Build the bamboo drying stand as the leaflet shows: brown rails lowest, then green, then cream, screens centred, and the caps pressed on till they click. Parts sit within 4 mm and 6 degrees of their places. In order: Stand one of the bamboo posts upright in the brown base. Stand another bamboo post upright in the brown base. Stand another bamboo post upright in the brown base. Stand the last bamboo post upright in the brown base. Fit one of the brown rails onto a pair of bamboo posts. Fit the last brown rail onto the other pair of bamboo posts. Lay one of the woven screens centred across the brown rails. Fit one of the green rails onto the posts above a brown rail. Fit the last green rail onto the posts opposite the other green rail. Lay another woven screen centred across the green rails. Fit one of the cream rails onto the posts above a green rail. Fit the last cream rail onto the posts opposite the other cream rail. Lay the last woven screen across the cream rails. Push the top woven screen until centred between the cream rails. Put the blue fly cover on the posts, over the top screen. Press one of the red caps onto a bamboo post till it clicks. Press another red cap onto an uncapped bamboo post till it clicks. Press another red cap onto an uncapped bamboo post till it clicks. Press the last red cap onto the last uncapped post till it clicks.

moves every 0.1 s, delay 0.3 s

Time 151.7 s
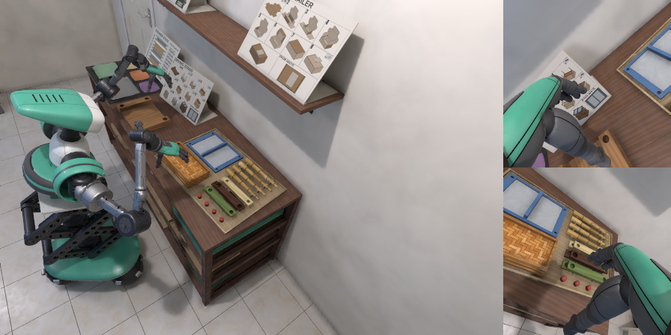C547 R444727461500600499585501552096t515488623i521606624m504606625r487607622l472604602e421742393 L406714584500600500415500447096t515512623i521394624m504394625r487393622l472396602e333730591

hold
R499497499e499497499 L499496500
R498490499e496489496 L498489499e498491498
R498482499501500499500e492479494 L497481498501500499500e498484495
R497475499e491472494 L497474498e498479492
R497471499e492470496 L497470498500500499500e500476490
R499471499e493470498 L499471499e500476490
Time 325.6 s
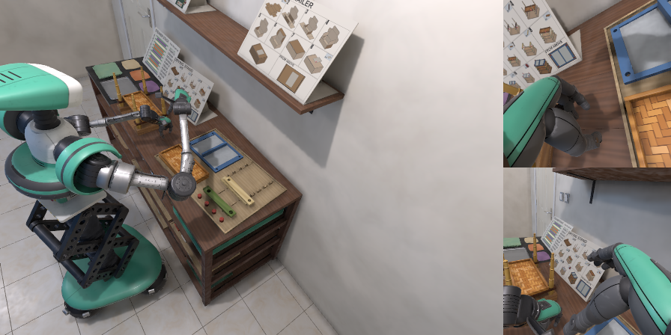C547 R434702534455577546521459589096t515488623i521606624m504606625r487607622l472604602e463710414 L415772558500600500450500413024t515480624i515426626m506457574r490460566l479461560e319742523

B499494497
B498487494
B496479491
B495472487
B494466484
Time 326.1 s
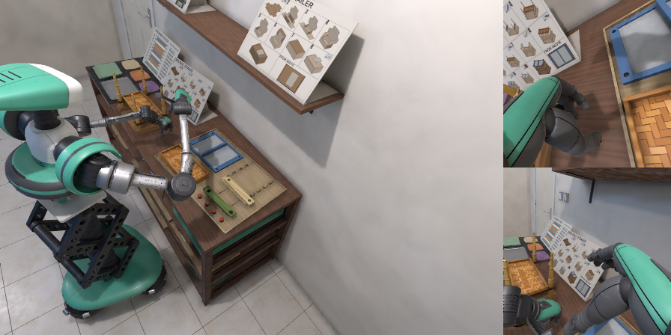C547 R435702533456577546521459589096t515488623i521606624m504606625r487607622l472604602e464710413 L417772557501600500450500414024t515480624i515426626m506456574r490460566l479461560e320742522

B493461481
B492456479
B491451477
B490447475
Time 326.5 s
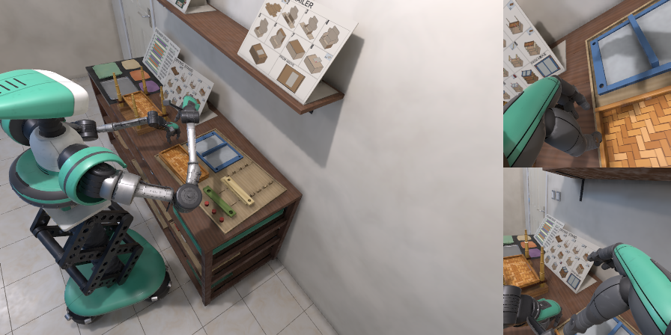C547 R445702522457577547524459588096t515488623i521606624m504606625r487607622l472604602e470710401 L428772547501600500447500415024t515480624i515426626m506457574r490460566l479461560e330742515

L501499498 B490445474
B490443473
B489443473
B489443473
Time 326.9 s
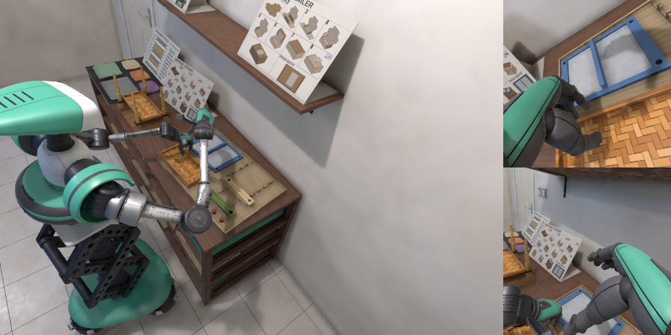C547 R467702497461577550531459586096t515488623i521606624m504606625r487607622l472604602e481710378 L451772524500600500441500419024t515480624i515426626m506457574r490460566l479461560e349742501

B490444474
B491446475
B491450477
B491454478
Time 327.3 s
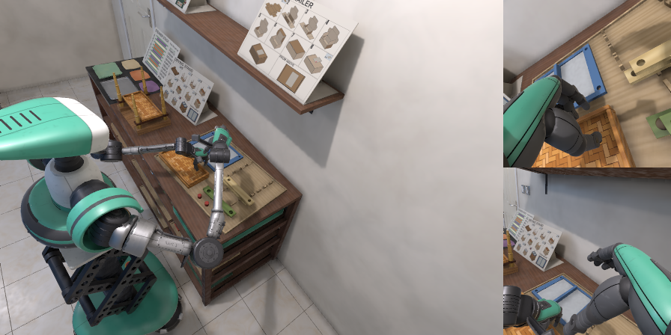C547 R485702473464577553537459584096t515488623i521606624m504606625r487607622l472604602e492710350 L471772501500600500435500424024t515480624i515426626m506457574r490460566l479461560e370742483

B492459481
B494465483
B495471486
B496477489
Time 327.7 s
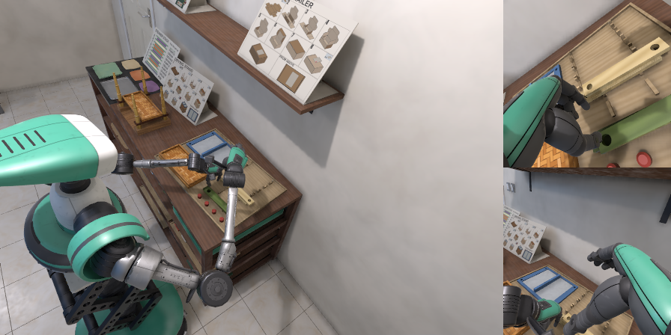C547 R504702445468577556543459581096t515488623i521606624m504606625r487607622l472604602e501710324 L492772473500600500430500429024t515480624i515426626m506456574r490460566l479461560e388742465

B497484493
B499492496
hold
hold
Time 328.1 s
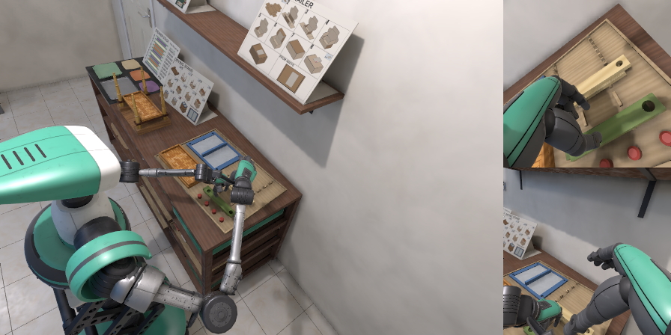C547 R512702430470577557546459579096t515488623i521606624m504606625r487607622l472604602e505710308 L501772459500600500427500431024t515480624i515426626m506457574r490460566l479461560e398742454

hold
hold
hold
hold
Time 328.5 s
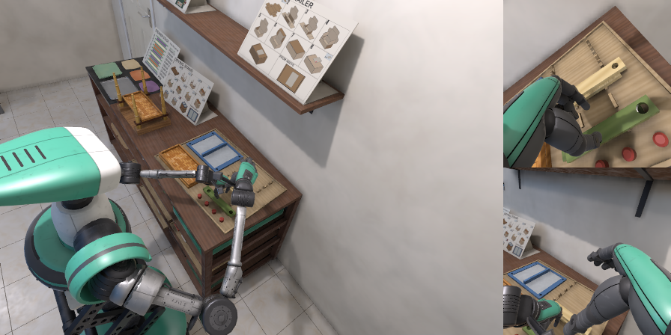C547 R512702430471577557546459579096t515488623i521606624m504606625r487607622l472604602e505710306 L502772458500600500427500432024t515480624i515426626m506457574r490460566l479461560e399742452

hold
L499501501
L496509503500499500500
L493519504500497500500
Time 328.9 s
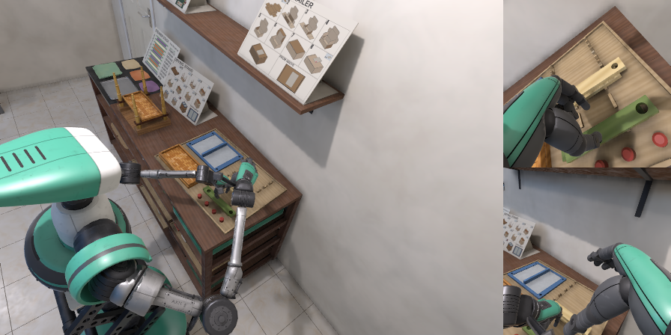C547 R512702429470577557546459579096t515488623i521606624m504606625r487607622l472604602e505710306 L502772458500600500427500432024t515480624i515426626m506457574r490460566l479461560e399742452

L493531504500497501500
L495536503500498500500
L497532501500499500500
L499522501
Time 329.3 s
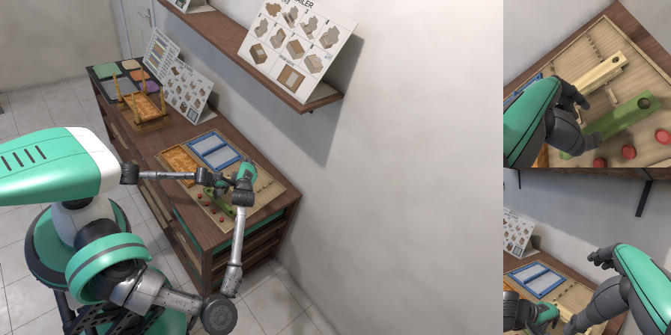C547 R512702429470577557546459579096t515488623i521606624m504606625r487607622l472604602e505710306 L500775459500600500428500430024t515480624i515426626m506456574r490460566l479461560e397743452

L500511500
hold
hold
Lt500497500i500504500
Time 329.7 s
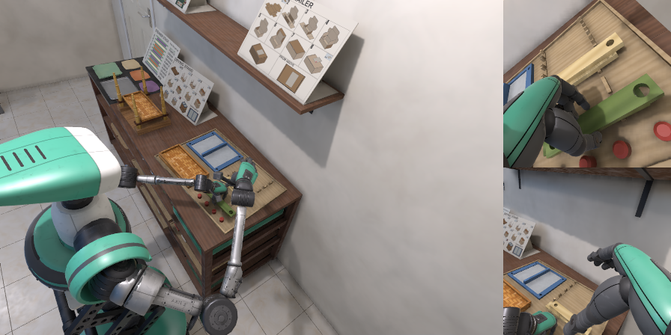C547 R512702429470577557546459579096t515488623i521606624m504606625r487607622l472604602e505710306 L499789460500600500429500429024t515480624i515426626m506456574r490460566l479461560e395746450

Lt500495500i500506500
Lt500495500i500501500
Lt500495500
Lt500498500i500506499
Lt500494499i501512498m500500498r500500498l500499498
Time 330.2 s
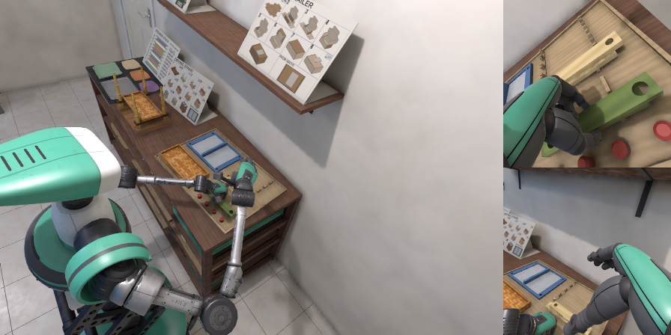C547 R512702429470577557546459579096t515488623i521606624m504606625r487607622l472604602e505710306 L499789460500600500429500429020t515478624i515428626m506457574r490460566l479461560e395746449

Lt501490497i502517496m500500497r500500497l501500497
Lt501488497m500500497l501499497
Lt501486497m500500497r500500497l501499497
Lm500500497r500500497
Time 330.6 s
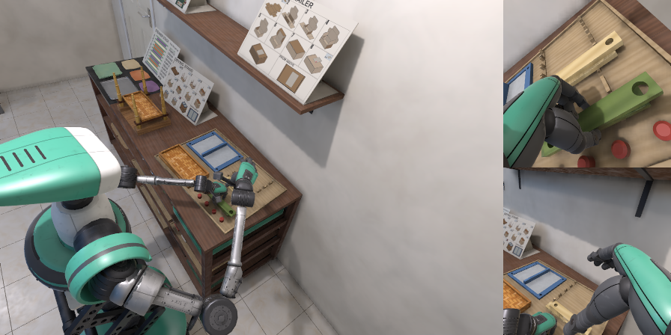C547 R512702429470577557546459579096t515488623i521606624m504606625r487607622l472604602e505710306 L499789460500600500429500429019t515477625i515430626m506457573r490460565l479461559e395746449

Lm500500497l500500498
Lm500500497r500500497l500500498
hold
Lm500500497r500499497l500499498
hold
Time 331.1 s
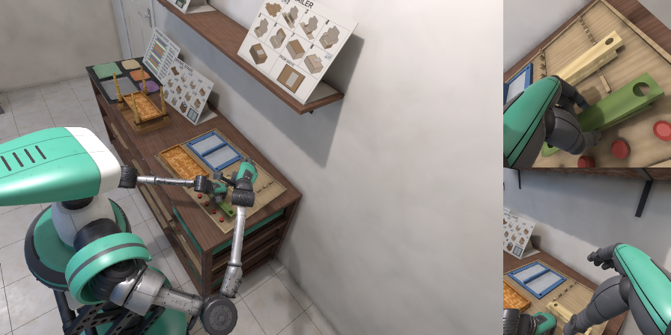C547 R512702429470577557546459579096t515488623i521606624m504606625r487607622l472604602e505710306 L499789460500600500429500429018t515477624i515431625m506456569r490460561l479460555e395746449

L501500499m500500497l500499498
Lm500499498r499499498
hold
hold
L500491500
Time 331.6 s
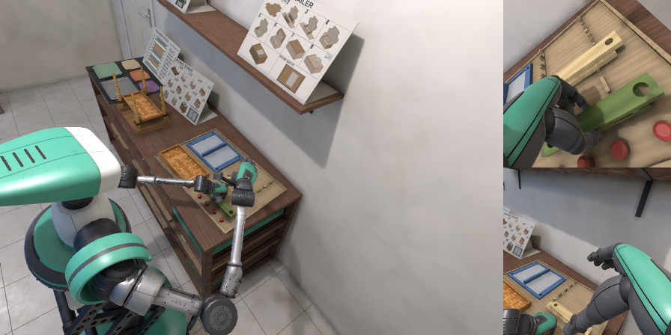C547 R512702429470577557546459579096t515488623i521606624m504606625r487607622l472604602e505710306 L499789460500600500429500429018t515477624i515431625m506456564r490459557l479459552e395746449

L499480500
L499465500
L498455500500502500500e504489512
L495448502500506500500
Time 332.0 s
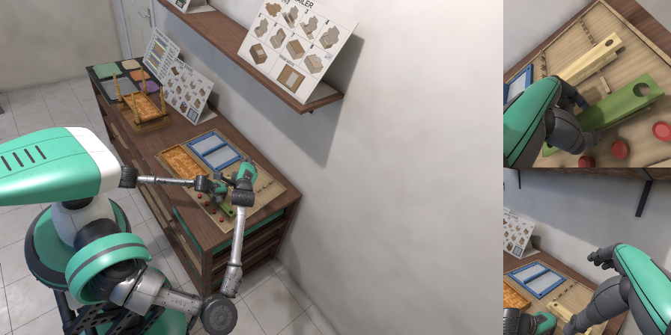C547 R512702429470577557546459579096t515488623i521606624m504606625r487607622l472604602e505710306 L499788460500600500429500429019t515477624i515431625m506455563r490458556l478459551e395746449

L491446503500510500500
L488446504500513500500
L487445504500514501500
L486446504500515501500
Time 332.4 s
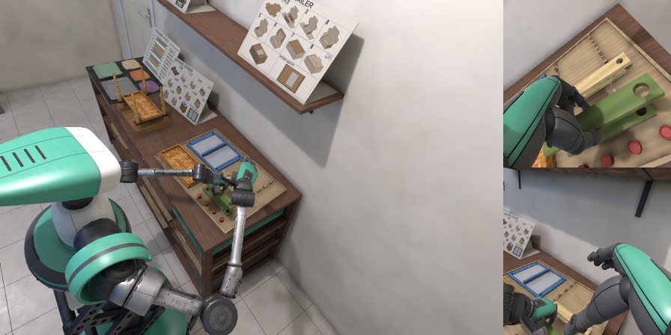C547 R512702429470577557546459579096t515488623i521606624m504606625r487607622l472604602e505710306 L498771460500600500427500431019t515477624i515431625m506455563r490458556l478459551e396742454

L486446504500515500500
L485448505499517500500
L484452506499518501500
L483459506500519501500
